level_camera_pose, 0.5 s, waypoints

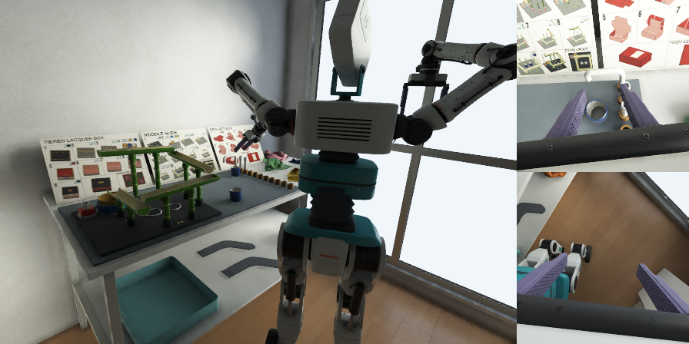R 687 60 1138, 0 100 0, 97 0 -26, 128. L -98 313 1550, -57 69 45, 62 0 78, 62. Base. Camera 1285, 1 28 96, 100 -3 0
R672515534500600500597500474128 L475578638443569545562500578062 B500500500

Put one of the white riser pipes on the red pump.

L483592647446564554571500571062
